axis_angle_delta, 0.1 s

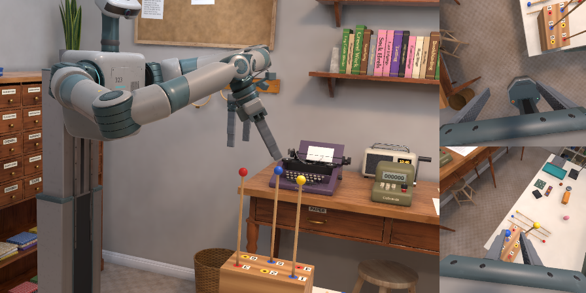R 731 -165 435, 44 23 -87, 47 -88 0, 39. L 509 119 404, 0 0 -100, 0 -100 0, 128. Camera 1140 -1491 705, -39 90 -19, 91 41 5

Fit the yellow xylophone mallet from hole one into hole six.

right position: 3.9 -3.4 1.1; rotation: 0.16 0.99 -0.05 0.2
left position: 0.0 0.0 0.0; rotation: 0.22 -0.94 0.26 0.1
